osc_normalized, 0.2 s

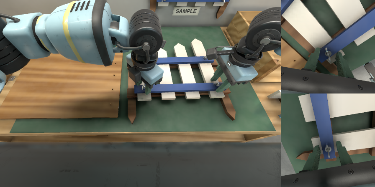R 455 -280 869, -1 0 -100, 99 11 0, 39. L 441 -10 871, 0 0 -100, -77 -64 0, 39. Base. Head 0 60. Camera 196 0 1248, 50 0 -87, 0 -100 0

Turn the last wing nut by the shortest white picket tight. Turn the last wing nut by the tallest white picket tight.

[-0.001, 0.001, 0.002, 0.004, -0.007, 0.657, 0.29, 0.000, 0.000, 0.000, -0.001, 0.001, 0.656, 0.29, 0.000, 0.000, 0.000, 0.000, 0.000]
